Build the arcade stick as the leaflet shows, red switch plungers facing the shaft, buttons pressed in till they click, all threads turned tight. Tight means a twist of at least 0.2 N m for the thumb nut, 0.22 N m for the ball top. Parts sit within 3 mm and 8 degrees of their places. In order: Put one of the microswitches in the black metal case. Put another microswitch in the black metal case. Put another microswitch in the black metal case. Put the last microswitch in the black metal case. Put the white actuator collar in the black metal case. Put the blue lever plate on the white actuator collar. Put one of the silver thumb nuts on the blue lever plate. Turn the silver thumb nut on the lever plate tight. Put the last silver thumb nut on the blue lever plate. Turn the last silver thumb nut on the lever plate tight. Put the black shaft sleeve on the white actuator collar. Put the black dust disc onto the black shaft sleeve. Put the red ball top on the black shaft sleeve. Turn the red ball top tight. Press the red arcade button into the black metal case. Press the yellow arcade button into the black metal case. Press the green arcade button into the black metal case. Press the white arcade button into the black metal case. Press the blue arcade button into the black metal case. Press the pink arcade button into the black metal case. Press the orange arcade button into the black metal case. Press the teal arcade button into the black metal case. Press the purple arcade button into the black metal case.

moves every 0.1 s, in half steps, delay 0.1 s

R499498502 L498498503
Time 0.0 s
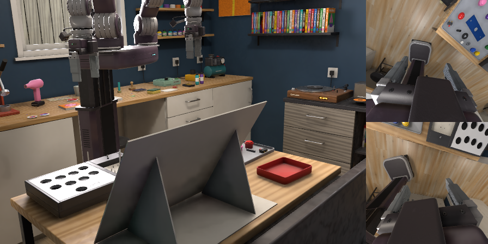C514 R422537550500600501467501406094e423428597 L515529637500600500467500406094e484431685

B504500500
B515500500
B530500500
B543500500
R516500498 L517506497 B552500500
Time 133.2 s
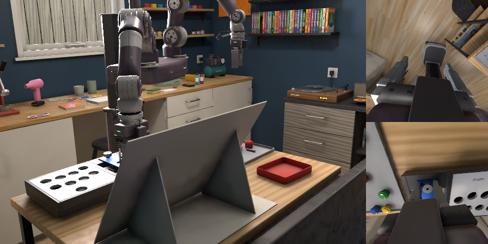C514 R467595496500600500446500416032e465492548 L568545689499600500467500406094e523437705

R498498503499388502500
R499498504500392500500
R499498502500412500500
R499496502499436502468
R499496502499464502500
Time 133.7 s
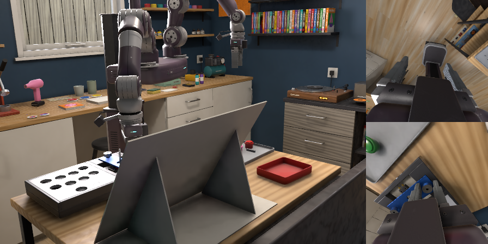C514 R467595496500600500534500406032e464492548 L568545689500600500467500406094e523437705

hold
hold
R501498503500508500500
R501498503500548500500
R501498503498592499500
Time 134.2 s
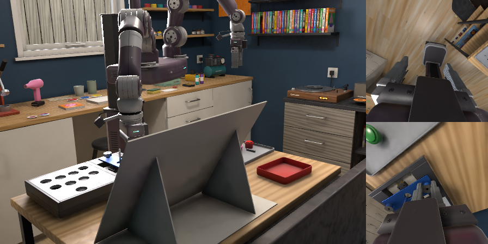C514 R467595496500600500538500408022e465492548 L568545689500600500467500406094e523437705

R499498502499614497500
R499498502499616497500
R501498503499616497500
R501498503498618499500
R501498503498618499500
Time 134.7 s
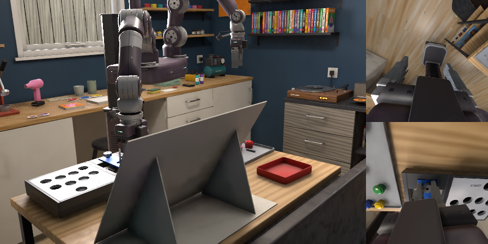C514 R467595496500600500441500419022e465492548 L568545689500600500467500406094e523437705

R501498503499618497500
R501498503499616497500
R501498503499616497500
R501498503499618497500
R501498503498618499500
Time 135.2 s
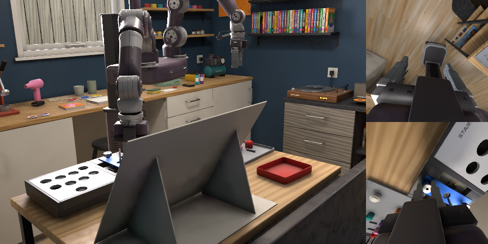C514 R467595496499600500401499513022e465492548 L568545689500600500467500406094e523437705

R501498503498618499500
R501498503498618499500
R501498503497618498500
R501498503497612498500
R501498503499592497500
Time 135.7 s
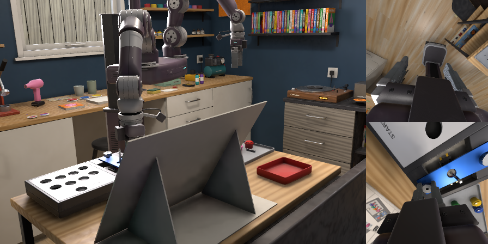C514 R467595496499600500464499593022e465493548 L568545689500600500467500406094e523437705

R501498503499568497500
R501498503498538499500
R501498503498516499500
R501498503498504499500
hold
